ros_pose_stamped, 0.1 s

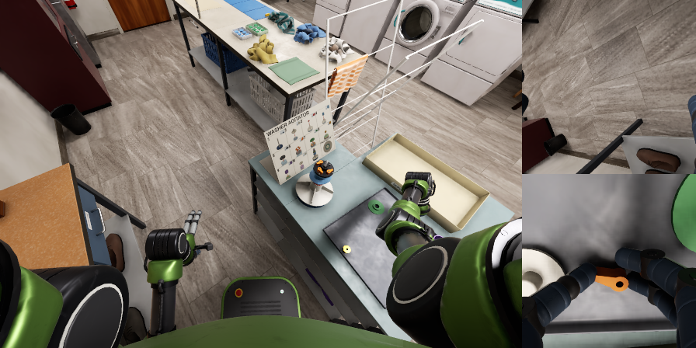R 422 -660 27, 2 1 -100, 83 56 2, 18, tips 0 -18 145, 12 13 145, -12 21 147. L 316 223 193, 64 -1 -77, -77 1 -64, 126, tips 0 75 145, 12 -74 147, -12 -74 147. Base. Camera 102 -4 915, 54 -1 -84, -3 -100 0
right_pose: {position: {x: 0.4223, y: -0.6602, z: 0.0265}, orientation: {x: 0.471, y: 0.882, z: 0.008, w: 0.007}}
right_gripper: {position: 0.0181}
right_thumb: {thumb_x: 0.0000, thumb_y: -0.0182, thumb_z: 0.1451}
right_index: {index_x: 0.0115, index_y: 0.0135, index_z: 0.1454}
right_middle: {middle_x: -0.0115, middle_y: 0.0205, middle_z: 0.1468}
left_pose: {position: {x: 0.3163, y: 0.2234, z: 0.1930}, orientation: {x: -0.661, y: 0.669, z: -0.241, w: 0.240}}
left_gripper: {position: 0.1261}
left_thumb: {thumb_x: 0.0000, thumb_y: 0.0752, thumb_z: 0.1454}
left_index: {index_x: 0.0115, index_y: -0.0741, index_z: 0.1465}
left_middle: {middle_x: -0.0115, middle_y: -0.0741, middle_z: 0.1465}
base: {forward: 0.0000, left: 0.0000, turn_left: 0.000}

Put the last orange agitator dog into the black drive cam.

right_pose: {position: {x: 0.4324, y: -0.6382, z: 0.0616}, orientation: {x: 0.543, y: 0.840, z: 0.006, w: 0.010}}
right_gripper: {position: 0.0034}
right_thumb: {thumb_x: 0.0000, thumb_y: -0.0143, thumb_z: 0.1439}
right_index: {index_x: 0.0115, index_y: 0.0133, index_z: 0.1454}
right_middle: {middle_x: -0.0115, middle_y: 0.0133, middle_z: 0.1450}
left_pose: {position: {x: 0.3164, y: 0.2233, z: 0.1929}, orientation: {x: -0.661, y: 0.669, z: -0.241, w: 0.239}}
base: {forward: -0.0001, left: 0.0000, turn_left: 0.000}
